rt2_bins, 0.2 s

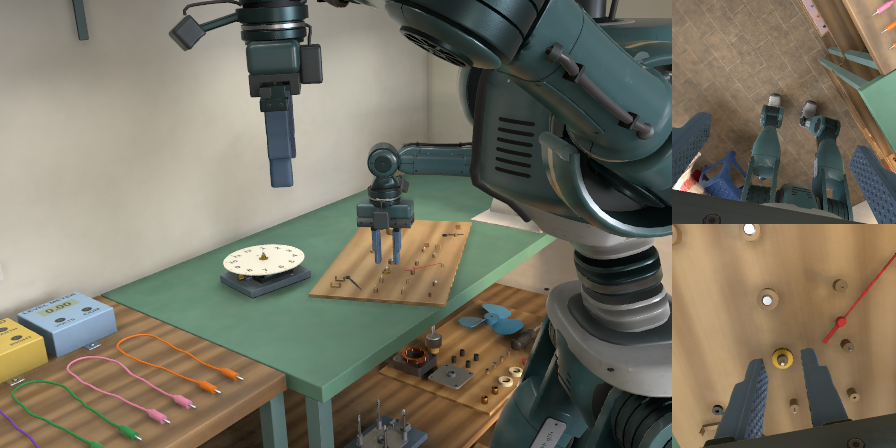R 230 -499 41, -1 0 -100, -95 30 1, 28. L 392 141 410, 0 0 -100, 0 -100 0, 110. Base. Camera 352 837 571, -1 -95 -32, -100 3 -5

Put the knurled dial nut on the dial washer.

0 129 130 119 129 127 127 191 128 128 128 128 128 128 0 128 128 128
